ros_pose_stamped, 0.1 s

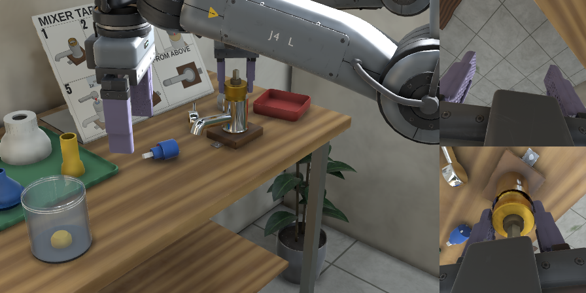R 341 -411 976, 0 0 -100, -99 -16 0, 52. L 427 114 1134, 0 0 -100, 0 -100 0, 94. Base. Camera 238 740 1453, 11 -87 -48, -99 -12 0
right_pose: {position: {x: 0.3411, y: -0.4115, z: 0.9759}, orientation: {x: 0.760, y: -0.649, z: 0.001, w: 0.002}}
right_gripper: {position: 0.0523}
left_pose: {position: {x: 0.4266, y: 0.1140, z: 1.1342}, orientation: {x: 1.000, y: 0.000, z: 0.000, w: 0.000}}
left_gripper: {position: 0.0940}
base: {forward: 0.0000, left: 0.0000, turn_left: 0.000}

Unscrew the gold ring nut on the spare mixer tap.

right_pose: {position: {x: 0.3421, y: -0.4117, z: 0.9769}, orientation: {x: 0.887, y: -0.462, z: -0.001, w: -0.002}}
right_gripper: {position: 0.0424}
left_pose: {position: {x: 0.4267, y: 0.1139, z: 1.1340}, orientation: {x: 1.000, y: 0.000, z: 0.000, w: 0.000}}
base: {forward: 0.0000, left: -0.0001, turn_left: 0.000}
